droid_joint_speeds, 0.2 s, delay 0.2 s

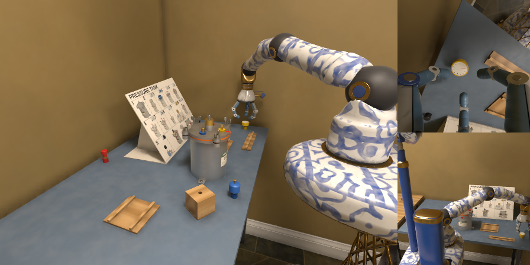R joints 46 70 -22 48 24 66 -153, 422 -513 70, 0 3 -100, 3 100 3, 55, tips 0 -35 137, 31 17 137, -31 18 137. Torso joints 581. Base. Camera 276 649 453, 30 -87 -38, -94 -33 0

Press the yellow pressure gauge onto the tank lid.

[0.01, 0.02, 0.00, -0.04, 0.00, 0.02, 0.01, 0.62, 0.000, 0.000, 0.000, 0.000, 0.000, 0.000, 0.000, 0.000, 0.000, -0.001, 0.000, 0.000, 0.00]
